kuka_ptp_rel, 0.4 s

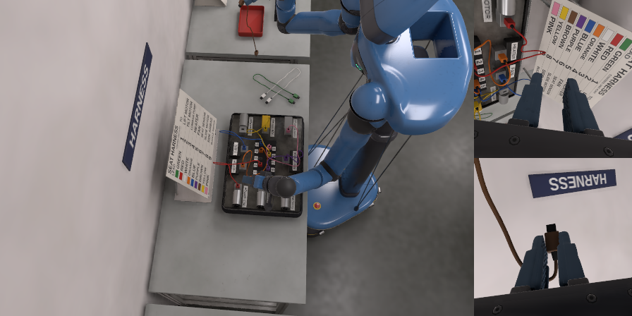R joints 36 48 141 68 -108 10, 495 -278 707, 85 47 -25, -48 88 2, 17. L joints 37 7 128 46 -108 -106, 483 333 352, 62 -38 -68, 76 8 65, 28. Torso joints 845. Base. Camera 442 952 1986, 5 -40 -91, -100 -3 -4

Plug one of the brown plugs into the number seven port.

R: GRIP(0.0)
